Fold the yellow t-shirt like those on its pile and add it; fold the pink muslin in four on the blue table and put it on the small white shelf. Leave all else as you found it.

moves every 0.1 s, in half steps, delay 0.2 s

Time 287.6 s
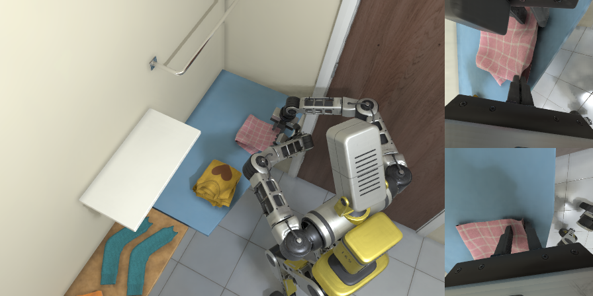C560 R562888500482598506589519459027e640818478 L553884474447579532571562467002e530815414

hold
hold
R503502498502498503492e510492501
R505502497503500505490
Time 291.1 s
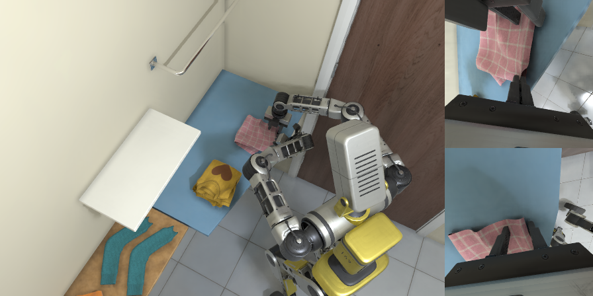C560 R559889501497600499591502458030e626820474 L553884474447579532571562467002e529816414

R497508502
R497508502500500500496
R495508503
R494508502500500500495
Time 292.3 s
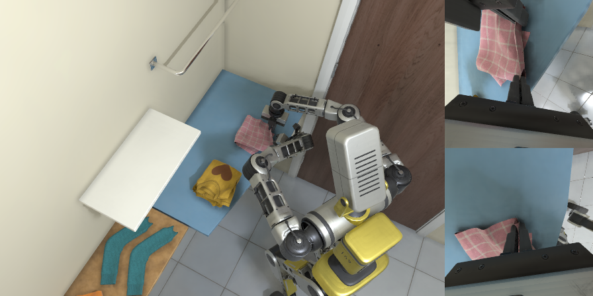C560 R556889503496600500591503458005e622821473 L553884474447578532571562467002e530816414

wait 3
R497500502503500505500 L494494499
R496490501504502509500 L488488500499500503500
R494480499504504514500 L484482501501502504500e496480498
R494472499505504516500 L482478502502502506500
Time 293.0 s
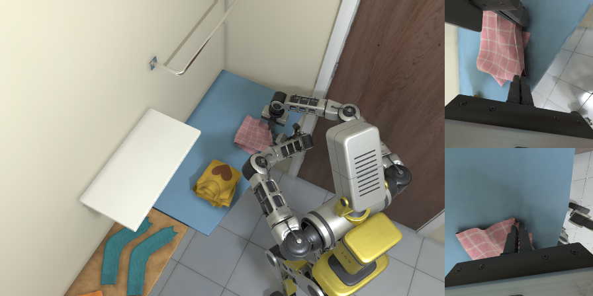C560 R556888503494600501591505458004e623821473 L552884474447578532571562467002e529815414

R493468497507502517500 L479474502502502506500
R492468496507502517500 L478472503500502507500
R491462494508504519500 L477468501500502507500
R491458494508504519500e536476507 L477464501502502506500
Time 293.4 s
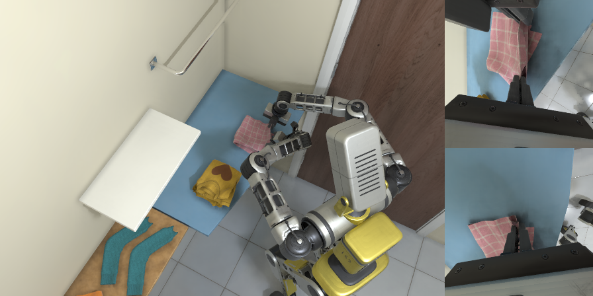C560 R554883502483598505588517457004e630817476 L548879474444576533568565466002e528812413

R493456493508504519500e539472505 L477460501502502506500
R493454493507504522500 L478458500499502506500
R493450490507504522500 L481454496500500507500
R493446490509502521500 L482448495500500507500
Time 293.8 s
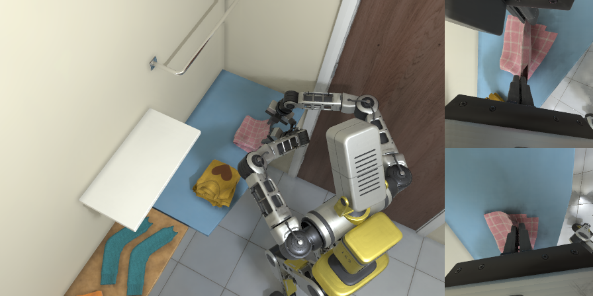C560 R553874501470595512584532456004e638812477 L543871474441573535564569466002e525807411

R494442487509502521500 L482444495502500506500
R494440487507502522500 L481440493501500504500
R494438487507502522500 L485438491499502506500e492460481
R494438487509500521500e531476496 L485436491500502507500e495458482
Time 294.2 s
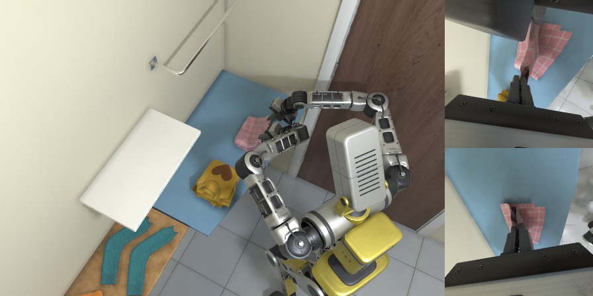C560 R551862498455588518576548456004e646808478 L539859473438570535561572466002e523801408

R494434487508500519500 L486436490e495462482
R494434487507502517500 L489434490501500504500
R497436485507502517500 L493434490501500504500
R500436486507502514500 L497434488501502504500
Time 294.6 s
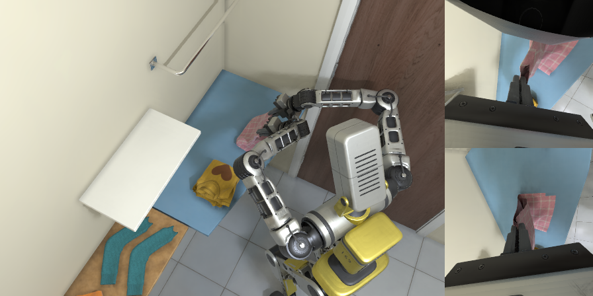C560 R550848496443579523568561459004e653804477 L536846471436568536558574465002e521792404

R505436485506502513500 L502434484501502504500
R507434481506502513500 L505434485
R512438482507502510500 L507436486502502503500
R511442483505502508500e521476491 L509442485e507466481
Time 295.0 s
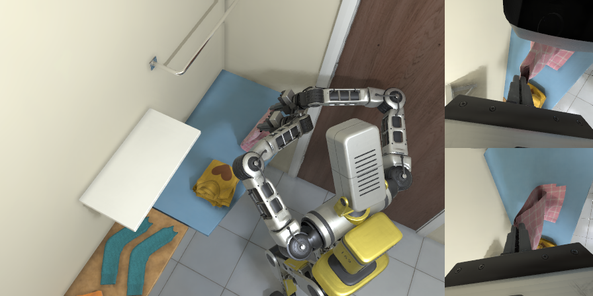C560 R550834492435571528560570461004e657800476 L536831468434565537555576465002e520786400

R512450485504500507500e518478491 L509448485499500503500e510468482
R512454485503500505500e516482492 L510454486e515466483
R511462488502500503500 L511462491e517464482
R510466489 L509466492e513470484
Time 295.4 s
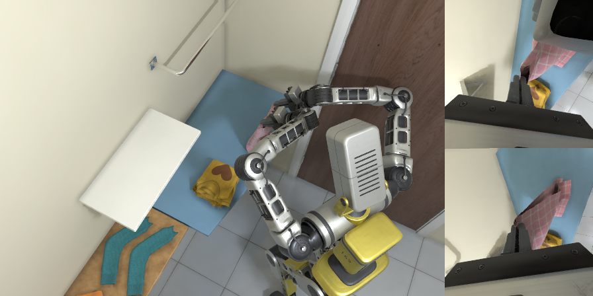C560 R552823489432566531556575463004e662796475 L537820465433564538554577465002e521779396

R509472492501500502500 L509472492e508482487
R510474493 L509476492e506486491
R510478493 L509478492e508484490
R509482492 L508480495e510482489
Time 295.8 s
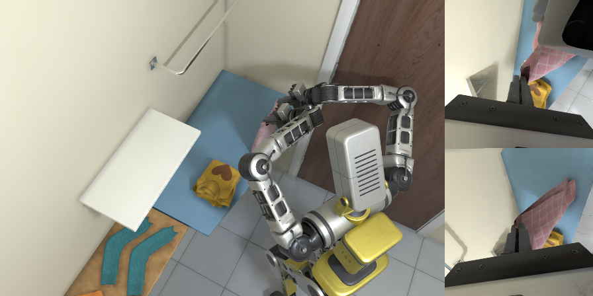C560 R555815486430564532554576464004e664793473 L540812463433564537554576464002e524773393

R507486493 L507486496e512484490
R505488497 L507488496e512484490
R503494498
hold
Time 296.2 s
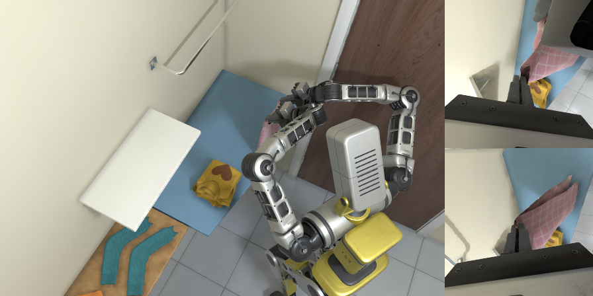C560 R557811485430564532554576465004e665792473 L541809462433564537554577464002e527769391

R500500500
L500500500
hold
hold
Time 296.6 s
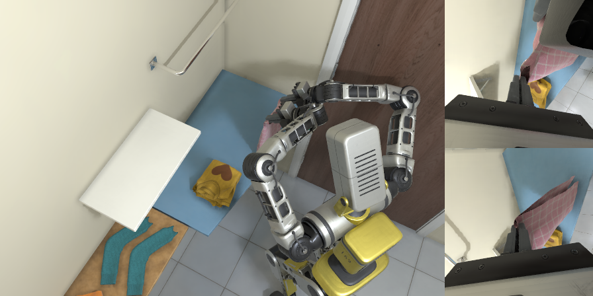C560 R557811485430564532554576464004e666791472 L542808462433564537554577464002e527768390

hold
hold
hold
hold
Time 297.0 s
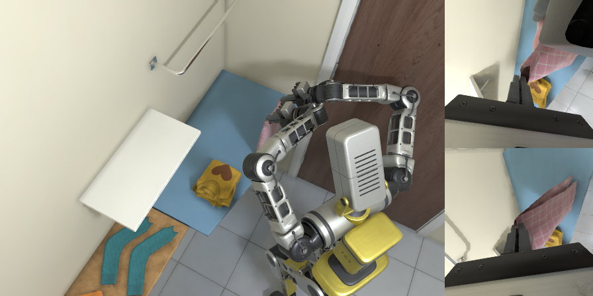C560 R557811485430564532554576464004e666791472 L542808462433564537554577464002e528768390

hold
hold
R493500504 L493500504500502500500
R485502510 L485500510
R480502513 L480502513
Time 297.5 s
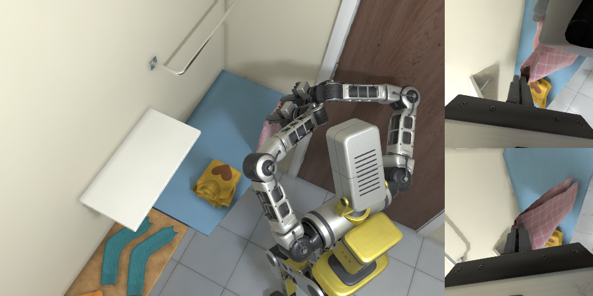C560 R557811485430564532554576464004e666791472 L542808462433564537554577464002e528768390

R480502513 L480504513502500499500
R480502513 L478504514
R477504515 L477502515
R476506518 L475504516501502502500
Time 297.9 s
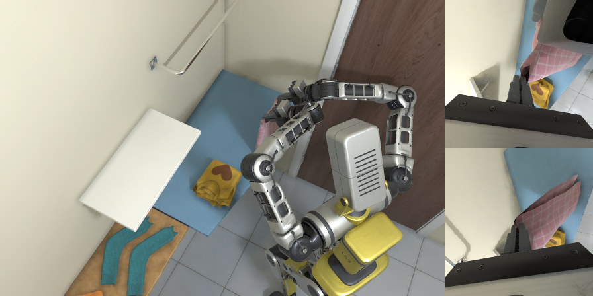C560 R554811487430564532554576464004e662791473 L539808464434564538553576464002e526770390

R475508516 L476508518
R473508518 L473508518
R472508519 L472508519
R471510521 L470510520502500499500
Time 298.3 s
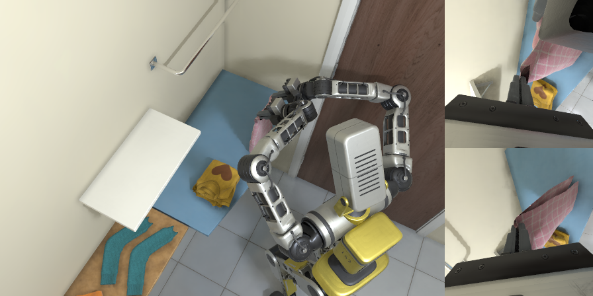C560 R548812491430564532554576464004e657792474 L533810468434564539553577464002e523771390

R470512520 L468512521e491508501
R468514521 L468514521
R468516521e471504500 L470516520
R468520521e471504500 L468520521
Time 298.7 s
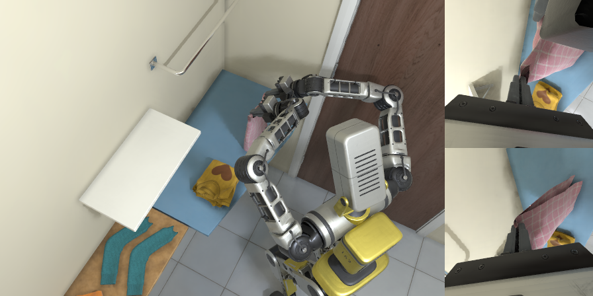C560 R542814495430564532554576464004e651793474 L526812472434564539554577465002e521774391

R468522521 L468522521
R469526523 L469526523
R468528524 L468530524
R467530522 L465532523500502500500
